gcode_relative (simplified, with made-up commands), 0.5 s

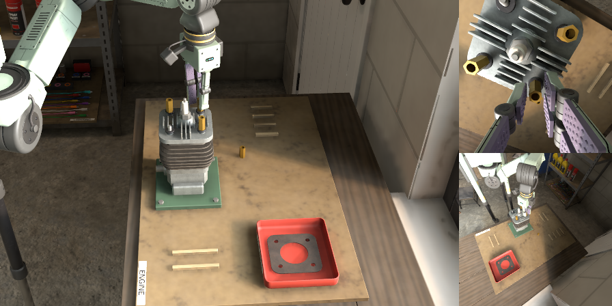R 626 73 235, 0 0 -100, -44 90 0, 19. Base. Camera 593 -1036 1005, 7 76 -64, 100 -7 2

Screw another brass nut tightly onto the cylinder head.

G91 G1 X0.2 Y-0.7 Z-0.1 A0.6 B0.4 C61.9 S19.2
